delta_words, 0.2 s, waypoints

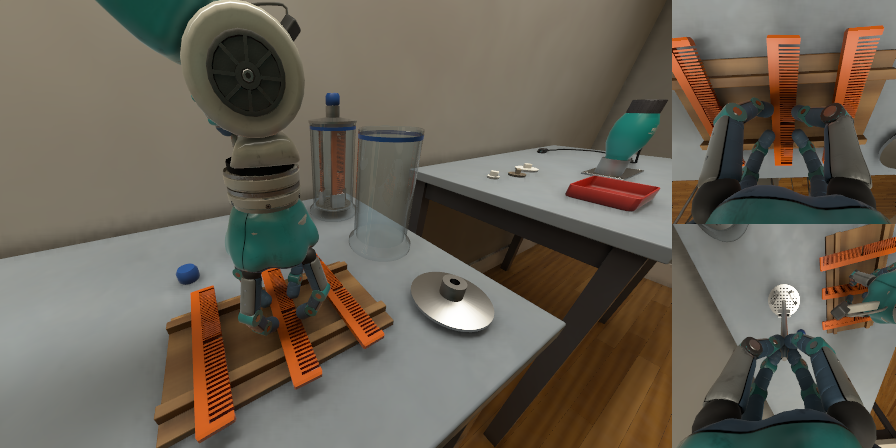R -142 24 335, 0 100 0, -47 0 -88, 6, tips 0 -9 124, 10 0 124, 0 11 124, -10 0 124. L -59 200 182, 0 100 0, 32 0 95, 31, tips 0 20 122, 24 0 122, 0 -24 122, -23 0 122. Base. Head -18 28. Camera 231, 0 47 88, 100 0 0

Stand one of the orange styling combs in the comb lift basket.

R right 0 close 6t500519487i476500482m500475482r525500482 L down 2 tipaway 0 close 15t500487493i479500489m500522489r522500488 B500500500
